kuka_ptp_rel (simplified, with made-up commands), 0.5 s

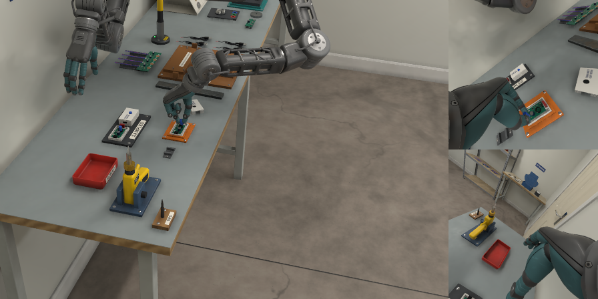R joints 34 5 -11 103 4 -100 12, 609 -184 1038, 0 0 -100, 100 0 0, 96, tips 15 -12 123, 21 106 124, 4 106 125, -13 107 122. L joints 44 32 -62 99 70 -71 -38, 457 41 860, 1 13 -99, 2 99 13, 0, tips 15 -35 124, 16 -55 126, 7 -45 64, -10 -42 58. Torso joints 378. Base. Camera 1992 475 1869, -80 -15 -57, -22 98 4

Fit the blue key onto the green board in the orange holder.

L: PTP_REL {A1 -1.04, A2 -0.52, A3 -1.83, A4 1.79, A5 -3.31, A6 0.07, A7 3.14}
L: GRIP(0.0)
